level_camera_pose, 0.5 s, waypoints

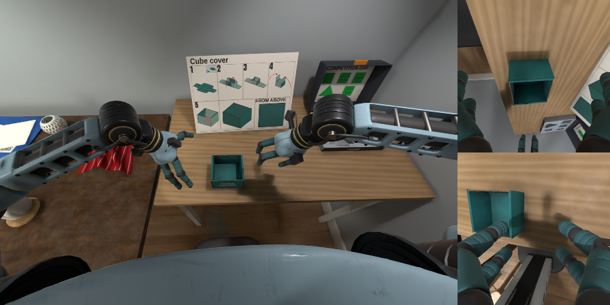R 129 442 257, -30 94 16, 95 29 7, 57, tips 19 -37 131, 19 36 131, -19 36 131, -19 -36 131. L -131 451 254, 37 92 15, -7 -13 99, 112, tips 18 80 122, 19 -80 122, -19 -80 122, -19 80 122. Base. Head -4 58. Camera 598, 0 85 53, 100 0 0
R532610314470594516595529507057t500500500i500500500m500500500r500500500 L467613313537592515493487599112t500500500i500500500m500500500r500500500 B500500500 E500500

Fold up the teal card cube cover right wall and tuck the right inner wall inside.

done
